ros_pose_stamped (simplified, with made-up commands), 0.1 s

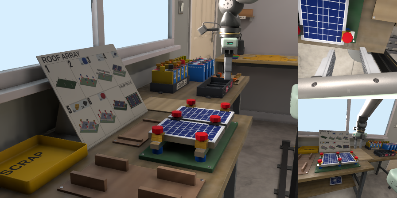R 251 -312 1004, 0 0 -100, -98 -22 0, 46. Base. Camera 1302 -129 1197, -88 -39 -26, -40 92 -1
pose: {position: {x: 0.2508, y: -0.3120, z: 1.0038}, orientation: {x: -0.780, y: 0.625, z: -0.001, w: 0.001}}
gripper: {position: 0.0461}
base: {forward: 0.0000, left: 0.0000, turn_left: 0.000}

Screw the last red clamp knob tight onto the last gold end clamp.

finished: true
